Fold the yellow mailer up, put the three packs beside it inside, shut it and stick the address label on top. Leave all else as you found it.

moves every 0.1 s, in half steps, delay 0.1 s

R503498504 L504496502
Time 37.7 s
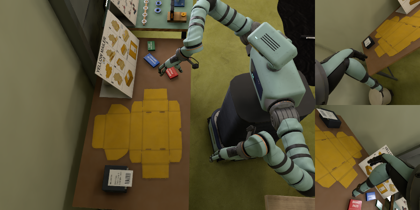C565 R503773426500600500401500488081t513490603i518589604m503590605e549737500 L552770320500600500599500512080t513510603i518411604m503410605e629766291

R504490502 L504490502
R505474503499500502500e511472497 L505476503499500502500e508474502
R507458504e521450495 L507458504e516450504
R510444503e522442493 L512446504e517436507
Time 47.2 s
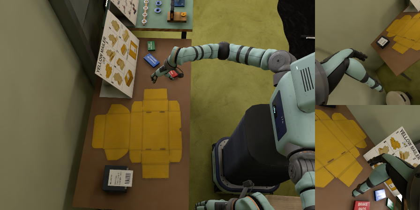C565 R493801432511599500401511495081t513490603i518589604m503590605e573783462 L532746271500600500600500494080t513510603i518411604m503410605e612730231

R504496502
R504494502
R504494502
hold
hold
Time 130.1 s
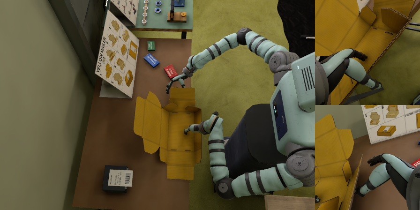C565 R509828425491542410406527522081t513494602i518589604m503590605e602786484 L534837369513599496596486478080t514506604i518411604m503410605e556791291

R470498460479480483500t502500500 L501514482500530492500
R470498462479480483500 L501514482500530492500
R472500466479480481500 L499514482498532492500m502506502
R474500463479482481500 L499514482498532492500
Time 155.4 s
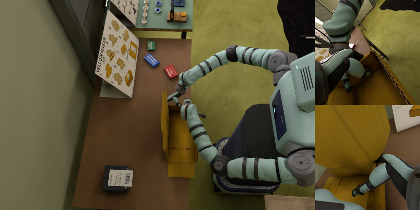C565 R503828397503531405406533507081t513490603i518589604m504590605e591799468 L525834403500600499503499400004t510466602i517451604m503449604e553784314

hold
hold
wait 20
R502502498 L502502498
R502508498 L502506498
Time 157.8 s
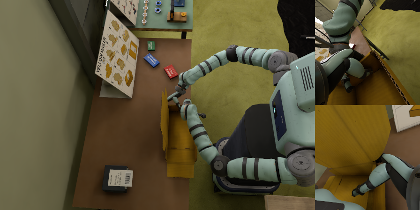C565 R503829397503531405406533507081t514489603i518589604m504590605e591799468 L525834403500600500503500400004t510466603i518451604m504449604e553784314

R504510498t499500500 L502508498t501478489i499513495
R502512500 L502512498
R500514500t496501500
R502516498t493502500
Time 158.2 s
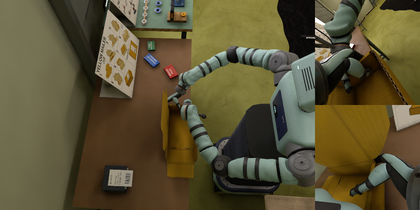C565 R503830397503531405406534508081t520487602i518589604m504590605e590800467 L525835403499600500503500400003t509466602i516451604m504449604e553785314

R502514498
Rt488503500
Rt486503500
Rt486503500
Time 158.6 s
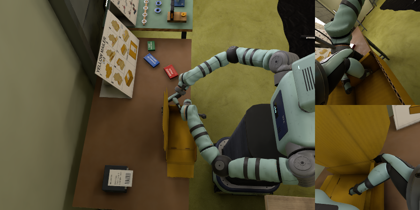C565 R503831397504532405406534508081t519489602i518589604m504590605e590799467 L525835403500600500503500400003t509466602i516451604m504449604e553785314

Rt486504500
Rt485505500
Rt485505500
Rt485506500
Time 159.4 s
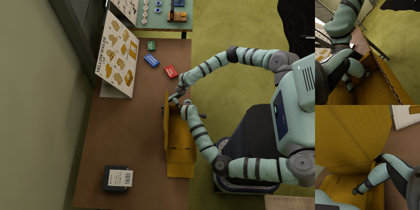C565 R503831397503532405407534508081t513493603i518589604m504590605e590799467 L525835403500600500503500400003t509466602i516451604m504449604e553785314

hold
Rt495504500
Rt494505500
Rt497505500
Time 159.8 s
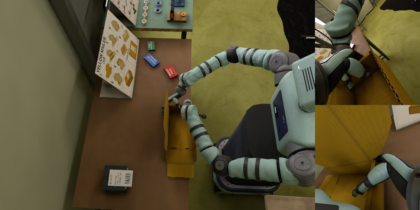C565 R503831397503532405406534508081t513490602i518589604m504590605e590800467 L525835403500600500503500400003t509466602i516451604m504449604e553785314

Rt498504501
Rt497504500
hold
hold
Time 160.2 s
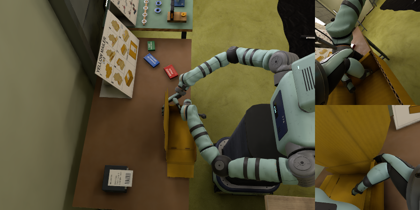C565 R503831397503531405406534508081t516493602i518589604m504590605e591800467 L525835403500600500503500400003t509466602i516451604m504449604e553785314

Rt494503501
hold
Rt494503501
Rt494504501
hold
Rt494504500
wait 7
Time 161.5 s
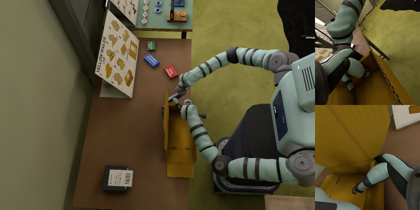C565 R504831397503531405406534508081t515493602i518589604m504590605e591800467 L525835404500600500503500400003t509466602i516451604m503449604e553785314

R500504500
hold
hold
Lt503478488m500509496
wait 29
R502492500498498494500
R502478500497498488500
R502468498497500486500t498500500
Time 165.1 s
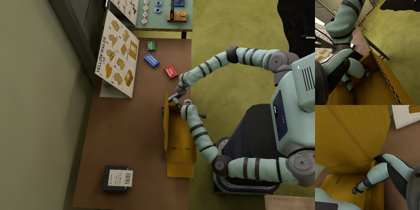C565 R504830397505531405407537508081t512494602i518589604m504590605e590798468 L525835404500600500503500400003t509467602i516451604m503450604e553785314

R502468500497500486500t501497501 L502508496m501507498
R504476506t503495501 L502506496
R503484520502500498500t501505502i500493501m500497500 L502504496
R505490554512500499500t501508501i500491501m500491500 L502500496
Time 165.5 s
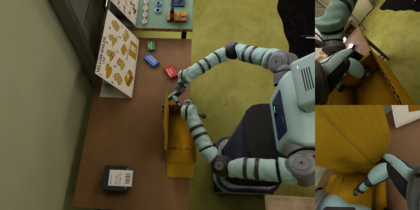C565 R504825399507529405411544507081t513491603i518589604m504590605e589793471 L525835404500600500503500400004t510467602i516451604m503449604e553785314

R509492582524500499500t500510501i500490501m500487500 L502498496
R512488571532500498500t500511500i500489500m500488500
R515486547536498498500t500511500i500488500m500488500
R516486527538498496500t500511500i500488500m500488500
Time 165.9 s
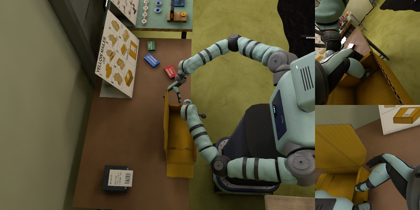C565 R506824414507547412411543516059t513504605i518574605m504576605e591783480 L525835403500600500503500400004t510467602i516451604m503449604e553785314

R515484517538500496500t500512500i500488500m500488500 Lt502478489m500508496
R515484513538500498500t500503500i500498500m500499500
R517486513538500498500t501513498i500493499m500497499
R517486513538500496500t500502500i500497500m500496500
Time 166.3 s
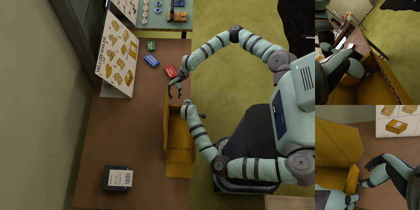C565 R509822419508570429412539528039t513514605i518564605m504566605e589772483 L525835403500600500503500400004t509467602i516451604m503449604e553785314

R515486511538498496500t500502500
R515486511538498496500t500501500i500499500m500500501
R515486511536500498500t501513497i500491498m500497499
R510490505522500499500t499500500i500501500m500499500
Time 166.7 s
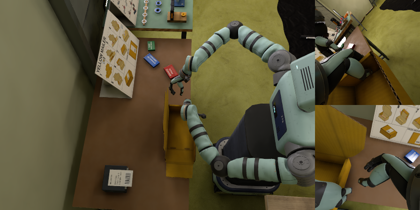C565 R512820423510587452413531538029t513519604i518560605m504562605e586766482 L525835403500600500503500400004t509467602i516451604m503449604e553785314

Rt499496501i500503501
hold
hold
B500496500
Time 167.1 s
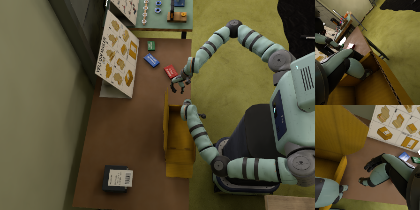C565 R513819424511590457413529540030t512519605i518561606m504561605e586765482 L525835403500600500503500400004t509467602i516451604m503449604e553785314

B499486500
B499471500
B498458500
B497450500
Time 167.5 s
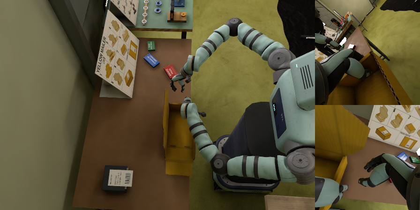C565 R514819431511590458413529540031t512518605i518561606m504561605e587765494 L526835410500600501503501400004t509467602i516451604m503449604e554785326

B497446500
B498447500
B498454499
B498465499
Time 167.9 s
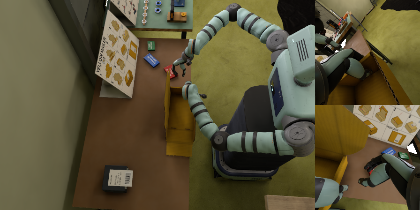C565 R517820457511589457413530540031t512518605i518561606m504561605e589765516 L529835436500600499503499400004t509467602i516452604m503449604e557784348

B499479500
hold
hold
hold
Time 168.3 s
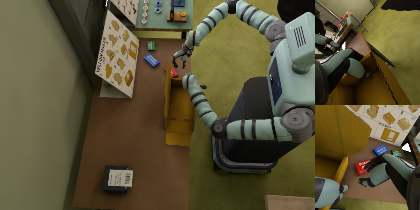C565 R517820464511590457413529540031t512518605i518561606m504561605e590765521 L530835444500600500502500400004t509467602i516452604m503449604e557785353

hold
hold
hold
hold
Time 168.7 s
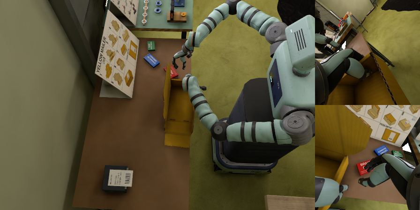C565 R517820464511590457413529540031t512518605i518561606m504561605e590765522 L529835443500600500503500400004t508467602i516452604m503449604e557784353

hold
L502496496
L502496494 B500499500
L501498490 B500497500
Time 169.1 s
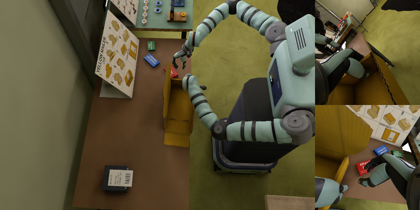C565 R517820463511590457413529540031t512518605i518561606m504561605e590765522 L529835443500600500503500400004t508467602i516452604m503449604e557784353

L501498488 B500494500
L501496484 B500492500
L501498480 B500490500
L501498476 B500488500
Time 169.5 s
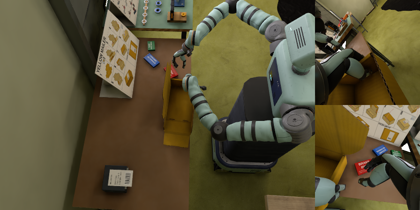C565 R517820466511590457413529540031t512518605i518561606m504561605e590765525 L529835443500600500503500400004t508467602i516452604m503449604e557785353

L498496472t504477489m501508497 B499486500
L500498470 B499486500
L500498470 B500486500
L500498470 B500485500
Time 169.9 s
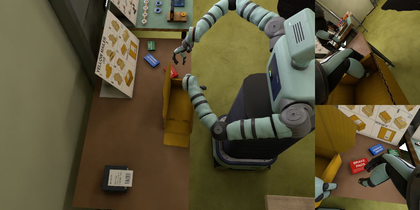C565 R518820473511590457413529540031t512518605i518561606m504561605e591765531 L530835443500600500503500400004t508467602i516452604m503449604e558786353

L498498470 B500486500
L498498474 B500487500
L501498476 B500488500
L501498480 B499491500
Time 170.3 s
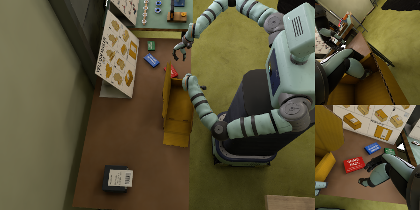C565 R518820479511590457413529540031t512518605i518561606m504561605e591765537 L529835443500600500503500400004t509467602i516452604m504449604e558786354

L501498484 B499493500
L501498488 B500495500
R502496498 L502498494
hold
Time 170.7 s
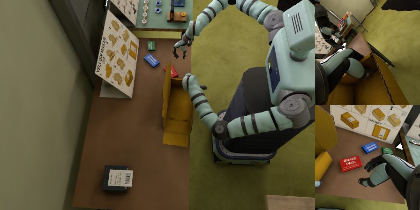C565 R519819481511590457413529540031t512518605i518561606m504561605e591765539 L529835443500600500503500400004t509467602i516452604m504449604e559786354

hold
hold
Lt505477488
hold
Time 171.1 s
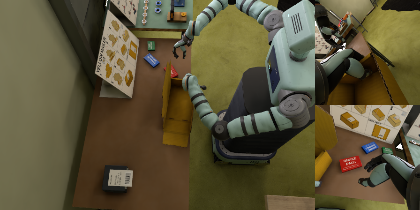C565 R519820481511590457413529540031t512518605i518561606m504561605e592765539 L529835443500600500503500400005t509468603i516451604m503448604e559786354

hold
Lt503485494i500507497m500505498
Lt500497500i500501500m500501500
Lt500501500i500499500m500499500
Lt500501500i500499500m500499500
Lt500501499i500498500m500498500
Lt500502499i500497500m500497500
L502496498t501509500i500493500m500493500
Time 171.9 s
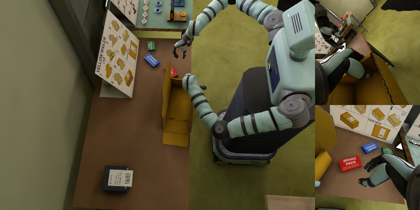C565 R519820481511590457413529540031t512518605i518561606m504561605e592765539 L529835443500600499503499400010t508470603i517449604m503446604e559786354

Lt503511502i501493501m500495501
Lt503508502m500498501
Lt503503501
L502482498t502501500
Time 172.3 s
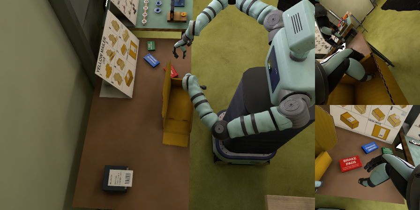C565 R519820481511590457413529540031t512518605i518561606m504561605e592765539 L529835443500600499503499400025t511480604i517442605m503442605e559786354

L502442498t501500500
L502410498m500499500
L502400498
L503414482500496500500t500505500i500495500m500495500
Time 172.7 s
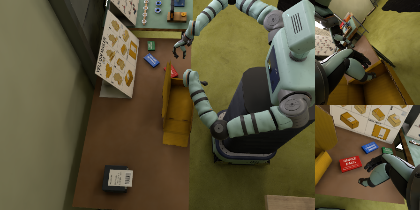C565 R519820481511590457413529540031t512518605i518561606m504561605e592765539 L529818443500600500503500400025t512480604i517442605m503441605e555777352

L500456440500482500500t500510500i500489500m500490500
R504494492500494502500t500506500i500494500m500496500 L500490406502472498500t500515500i500485500m500485500
R505490478500480504500i500493500m500495500 L500500392502470498500t500513500i500487500m500488500
R506488468500470506500t500506500i500493500m500495500 L499500390500470500500
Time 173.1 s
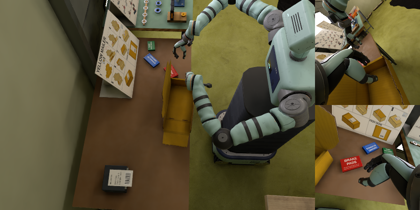C565 R519819479513590458410528533023t512522605i518556606m504558605e591766539 L529813426499600500521500402053t512493604i518427605m503427605e558773334

R506486466498466506500t500505500i500493500m500495500 L500502394500470498500m500497500
R506486468498466506500t500504500i500493500m500495500 L498502396500468498500t500502500m500498500
R506486468498466506500t500505500i500495499m500495500 L494500398498466498500t500507500i500494500m500493500
R508488465496466506500t500505500m500495500 L488500405498466498500t501512500i500488500m500488500
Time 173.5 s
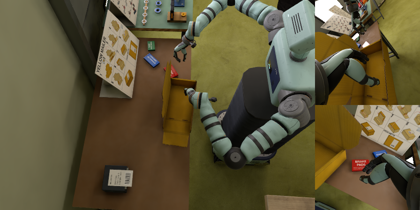C565 R520817472519590461403524509011t512527605i518549606m504552605e590767538 L528813403500600500544500410063t512499604i518423605m503423606e568770315

R506488466496466508500t500502499i500498499m500499500 L481500413496466496500t501512499i500488499m500488500
R506486468498466508500t501510497i500494498m500497499 L473498421496464496500
R506486468498464506500t500502500i500501500m500499500 L470496428496464496500t500503499
R506488468498466506500t501508498i500497499m500497499 L470494430496464496500
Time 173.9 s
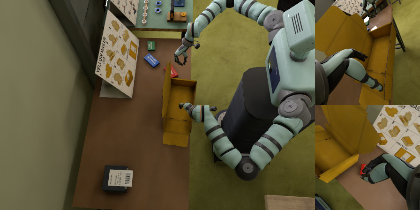C565 R521814465524591466403519482000t513534603i518545604m504549605e588768536 L522813385503600498567497426080t513510603i518411604m503411606e575766305

R506490466498466506500t501513495i499493497m500495498 L470496432496464496500
R506490462500466508500t500497501i500502501m500499500 L470496432496464496500
R501490458501468512500 L470494432494466496500
R499492458503470516500t500494502 L462502440496466496500
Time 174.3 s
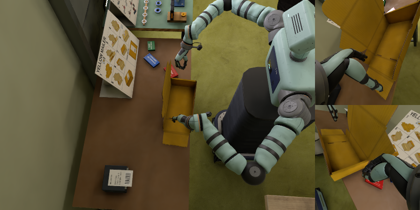C565 R522813456526593473410512457000t513534604i518547605m504547605e583770532 L515813369507600496584492447080t513510603i518411604m503411606e579762301

R501494456503470518500 L442520465498466496500
R499496454503470518500 L429540488496470496500
R497496456503470516500 L436558498496476498500
R499494458503470516500 L456568499498484500500
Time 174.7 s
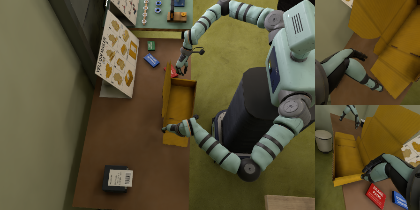C565 R521812447519596481422503437003t513531605i518548605m504547605e579773526 L501822364512599497594488468080t513510603i518411604m503411606e573767308

R501494456503470518500 L482574501498492502500
R501496454503470518500 L498566502
R499498448505470518500 L504550502
R496502438507470518500 L508530502
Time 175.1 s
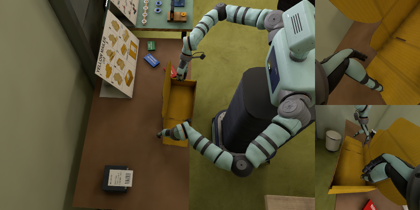C565 R520812436510599487439496421004t513531605i518548605m504547605e574775518 L498836364511599496595488471080t513510603i518411604m503411606e572775312

R491510424507472520500 L518512497
R491524422505476520500 L526500494
R494550440505482514500 L530498492
R498574464502490508500 L530498492
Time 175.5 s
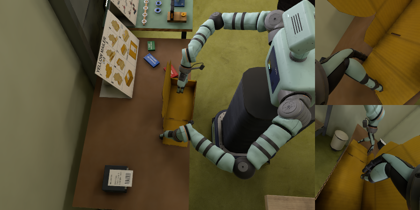C565 R518819421499600493456494411004t513531605i518548605m504547605e569780505 L503838362510599496595489471080t513510603i518410604m503410605e575776309

R501590486500496506500 L528498492
R502584500 L528498492
R502546504 L530498494
L522490495
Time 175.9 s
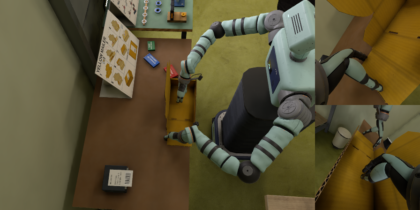C565 R517835419497600494458493410004t513531605i518548605m504547605e571789501 L509838360510599496595489471080t513510603i518410604m503410605e579775305

L506468498
L494448500
L492440500
L512442499502506502500t500490501i500504501m500504499
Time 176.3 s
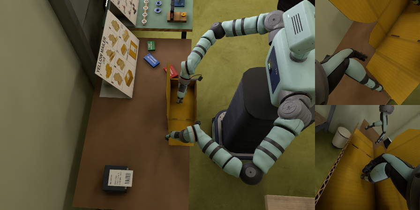C565 R517836419497600494458493410004t513531605i518548605m504547605e571789501 L508829360511599496595489471080t513510603i518411604m503411605e578770303

L554454491505518512500t500485501i500510501m500510499
L585466487507526518500t500484501i500512501m500512500
L598476490509530517500t500487500i500512500m500513500
L590486495509534513500t500487500i500511500m500513501
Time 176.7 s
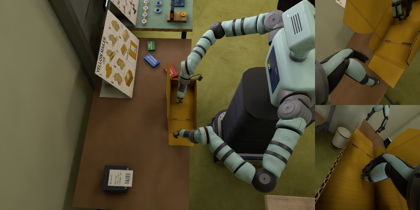C565 R517835419497600494458493410004t513531605i518548605m504547605e571789501 L523821358499600500589501455057t513493604i518424606m503423605e593762292

L572498502509536510500t500489500i500511500m500512500
L558506507508536508500t500494500i500511500m500512500
L559510508508538506500t500496500i500505500m500505500
L559512509508538506500i500505500m500504500
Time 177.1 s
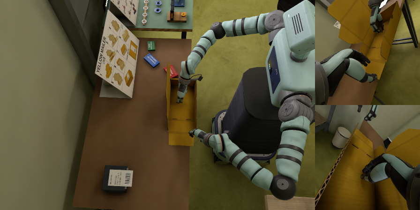C565 R517836419497600494458493410004t513531605i518548605m504547605e571789501 L537822358493599507573510432034t513484604i517437606m503437605e603755287

L555512509508538506500t500495499i500504499
L545514511508538506500t500501500i500502500m500501500
L533516514508536506500t500496499i500504499m500502499
L521518517510536505500t500501500i500500501m500501500
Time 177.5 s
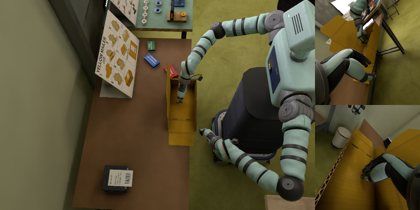C565 R517835419497600494458493410004t513531605i518548605m504547605e571789501 L547826361491598516550518415029t513481604i517440605m503439605e605753287

L509520523512536505500i500499500
R502498502 L503522524512536503500
L499520524512536503500
L495520524512536503500
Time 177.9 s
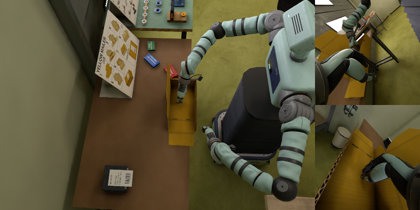C565 R517836419497600494458493410004t513531605i518548605m504547605e571789501 L548831366494596527524528407029t513481604i517439605m503440605e604766288

L495520524510536503500
L495516520508530504500
L499506512504516502500
hold
